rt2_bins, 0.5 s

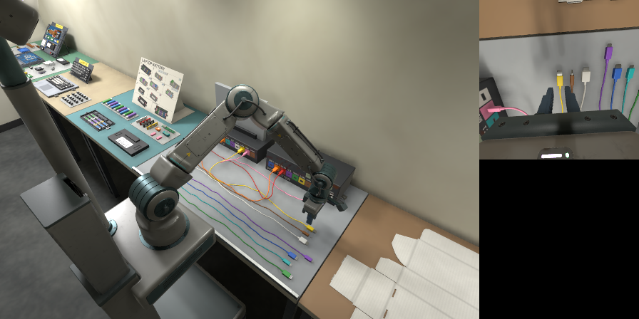R 460 -345 62, -1 1 -100, -100 0 1, 22. Base. Camera -180 -532 890, 58 49 -66, 64 -77 -1

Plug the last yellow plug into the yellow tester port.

0 128 127 126 127 128 126 204 128 128 128
